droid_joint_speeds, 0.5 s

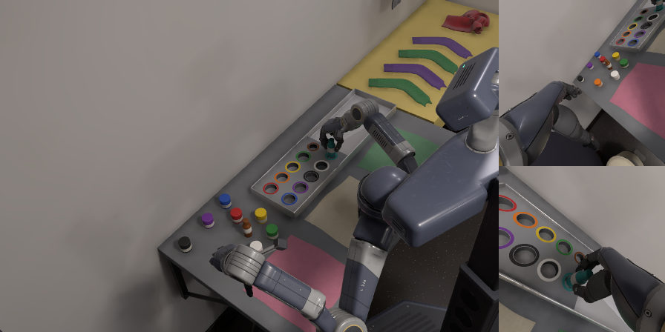R joints -46 45 43 72 -19 -71 -18, 597 5 871, -1 0 -100, 93 36 -1, 20, tips 16 28 124, 24 64 125, 6 63 125, -10 43 56, -22 42 51. L joints -60 -61 139 96 84 -108 -35, 197 561 1056, 0 0 -100, -100 0 0, 96, tips 15 12 123, 21 -106 124, 4 -106 125, -13 -107 122, -28 -104 102. Torso joints 581. Base. Camera -513 774 2207, 64 -26 -72, -47 -87 -11

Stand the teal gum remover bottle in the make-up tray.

[0.01, -0.03, 0.00, -0.04, 0.02, 0.07, 0.01, 0.94, 0.000, 0.000, 0.000, 0.000, 0.000, 0.000, 0.000, 0.000, 0.000, 0.000, 0.000, 0.000, 0.000, 0.000, 0.000, 0.00, 0.00, 0.00, 0.00, 0.00, 0.00, 0.00, 0.00, 0.000, 0.000, 0.000, 0.000, 0.000, 0.000, 0.000, 0.000, 0.000, 0.000, 0.000, 0.000, 0.000, 0.000, 0.000, 0.000, 0.000, 0.000, 0.000]
